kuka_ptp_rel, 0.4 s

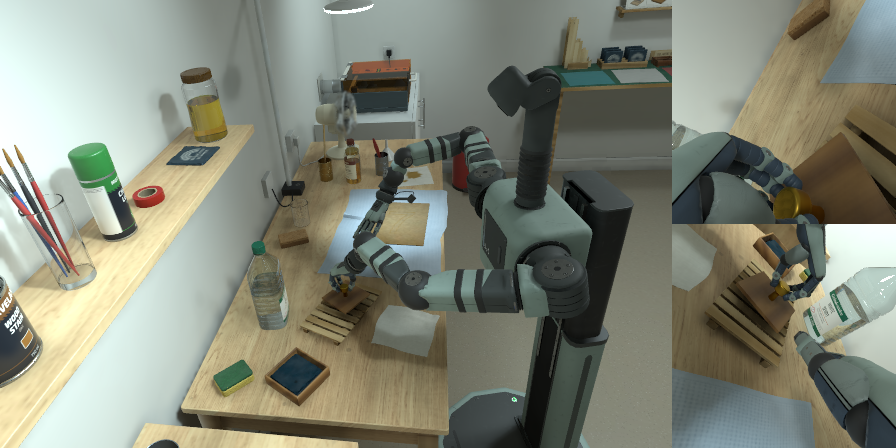R joints 80 105 93 113 49 -16 -112, 356 -434 903, 0 1 -100, 82 57 0, 23, tips 46 87 62, 22 118 85, 4 127 88, -15 122 82. L joints 76 -18 98 56 56 36 -71, 495 -227 869, 0 0 -100, -80 60 0, 20, tips 13 -23 104, 19 -54 105, 3 -57 106, -10 -50 102. Torso joints 727. Base. Camera 524 939 1858, -2 -84 -54, -99 9 -10

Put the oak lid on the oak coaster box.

R: PTP_REL {A1 -0.06, A2 0.06, A3 -0.17, A4 -0.09, A5 -0.20, A6 -0.07, A7 -0.15}
R: GRIP(22.5)
R: SET_index({index_x -0.8, index_y 0.0, index_z -0.1})
L: PTP_REL {A1 -0.15, A2 8.56, A3 2.14, A4 4.81, A5 0.85, A6 -1.24, A7 -2.11}
L: GRIP(4.5)
L: SET_thumb({thumb_x 0.1, thumb_y -5.0, thumb_z -2.0})
L: SET_index({index_x -1.1, index_y 3.0, index_z -1.4})
L: SET_middle({middle_x 0.4, middle_y 1.2, middle_z -0.4})
